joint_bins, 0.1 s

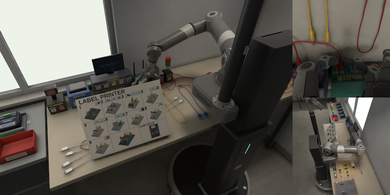R joints 27 79 73 116 -108 73 -25, 483 269 37, 2 14 -99, -3 99 14, 12, tips 0 -19 158, 30 122 159, 0 17 160, -30 118 163. Torso joints 795. Base. Camera -501 703 816, 72 -30 -63, -40 -91 -2

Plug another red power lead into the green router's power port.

128 128 128 129 128 128 128 25 128 126 128 128 128 128 128 129 128 128 130 126 128 128 128 128
